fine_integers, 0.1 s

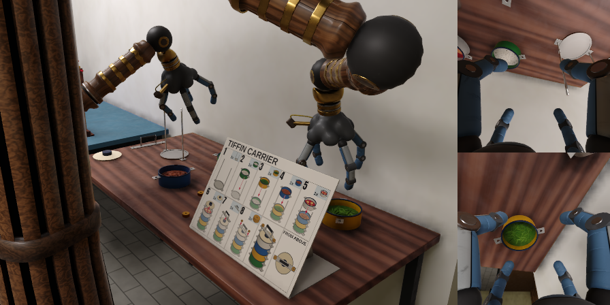R 540 -450 136, 19 -7 -98, 77 -61 20, 133, tips 0 -77 179, 76 0 179, 0 76 179, -76 0 179. L 625 116 220, 47 -8 -88, -60 70 -38, 133, tips 0 77 179, 76 0 179, 0 -76 179, -76 0 179. Base. Camera -524 -821 581, 78 53 -34, 56 -83 0
54026,-45034,13642,26847,13050,2174,13318,0,-7657,17908,7622,2,17888,1,7621,17889,-7574,2,17886,62532,11648,22013,-10138,24999,-3523,13341,0,7663,17931,7637,0,17886,0,-7637,17885,-7637,2,17883,0,0,0

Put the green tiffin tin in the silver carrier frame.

53640,-45801,13716,26868,13515,1746,13318,0,-7634,17909,7674,2,17887,1,7673,17888,-7624,2,17885,63145,10220,22132,-10422,25272,-3425,13382,0,7642,17932,7667,0,17807,0,-7669,17806,-7682,2,17883,8,-8,0
